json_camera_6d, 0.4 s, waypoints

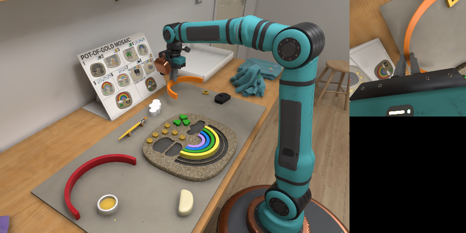R -8 -188 1260, -2 83 56, 79 36 -50, 13. Camera 645, 2 -82 -57
{"arm": {"position": [-0.008, -0.188, 1.260], "rotation": [0.617, -0.429, 0.660, 0.787, 0.362, -0.500], "gripper": 0.013}}

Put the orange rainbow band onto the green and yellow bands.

{"arm": {"position": [0.007, -0.190, 1.209], "rotation": [0.765, -0.347, 0.543, 0.644, 0.440, -0.626], "gripper": 0.000}}
